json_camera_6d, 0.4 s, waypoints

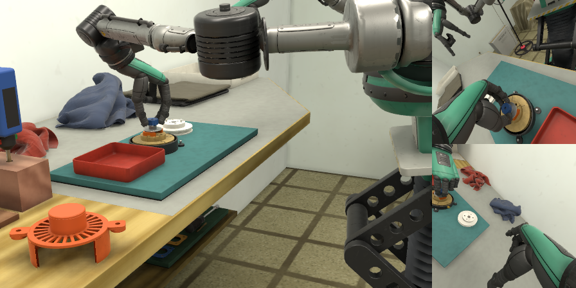R 65 -249 1296, 2 96 29, -97 -5 24, 72, tips 15 -12 123, 16 105 124, 6 44 74, -10 40 67, -22 39 60. L -135 -54 1083, 1 96 29, -75 20 -64, 20, tips 15 -29 124, 24 -64 126, 7 -64 126, -10 -40 66, -21 -39 59. Base. Camera 339, -2 -96 -28
{"right": {"position": [0.065, -0.249, 1.296], "rotation": [-0.243, 0.280, -0.929, -0.970, -0.054, 0.237], "gripper": 0.072, "thumb": [0.015, -0.012, 0.123], "index": [0.016, 0.105, 0.124], "middle": [0.006, 0.044, 0.074], "ring": [-0.010, 0.040, 0.067], "little": [-0.022, 0.039, 0.060]}, "left": {"position": [-0.135, -0.054, 1.083], "rotation": [0.665, 0.210, -0.717, -0.747, 0.196, -0.635], "gripper": 0.020, "thumb": [0.015, -0.029, 0.124], "index": [0.024, -0.064, 0.126], "middle": [0.007, -0.064, 0.126], "ring": [-0.010, -0.040, 0.066], "little": [-0.021, -0.039, 0.059]}, "base": [0.000, 0.000, 0.000]}

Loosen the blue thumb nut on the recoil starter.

{"right": {"position": [0.065, -0.248, 1.296], "rotation": [-0.243, 0.281, -0.929, -0.970, -0.055, 0.237], "gripper": 0.072, "thumb": [0.015, -0.012, 0.123], "index": [0.016, 0.106, 0.124], "middle": [0.006, 0.044, 0.074], "ring": [-0.010, 0.040, 0.067], "little": [-0.021, 0.039, 0.061]}, "left": {"position": [-0.135, -0.053, 1.083], "rotation": [0.974, 0.052, -0.222, -0.228, 0.269, -0.936], "gripper": 0.004, "thumb": [0.016, -0.040, 0.121], "index": [0.023, -0.058, 0.124], "middle": [0.006, -0.057, 0.123], "ring": [-0.010, -0.040, 0.063], "little": [-0.020, -0.039, 0.056]}, "base": [0.000, 0.000, 0.000]}
